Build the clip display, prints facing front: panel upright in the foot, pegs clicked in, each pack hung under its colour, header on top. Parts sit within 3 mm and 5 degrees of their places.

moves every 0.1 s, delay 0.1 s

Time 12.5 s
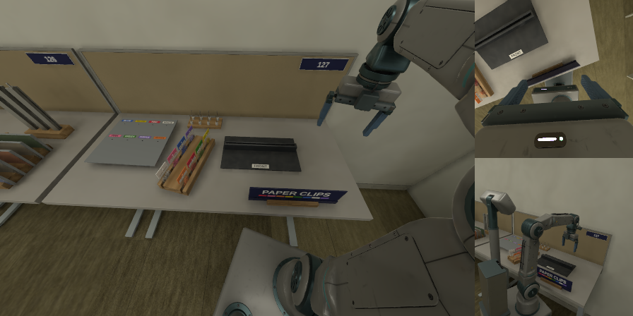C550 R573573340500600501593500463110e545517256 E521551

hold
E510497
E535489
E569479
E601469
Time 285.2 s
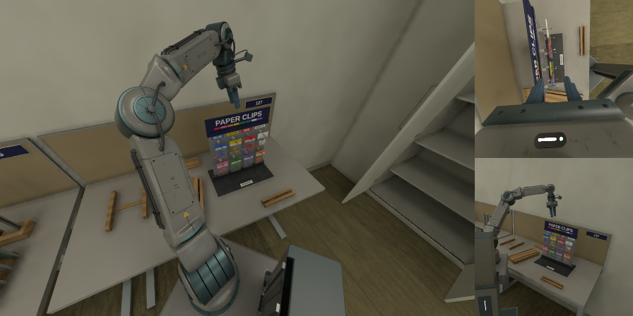C542 R498570411521597511540502408040e449539328 E431543

done
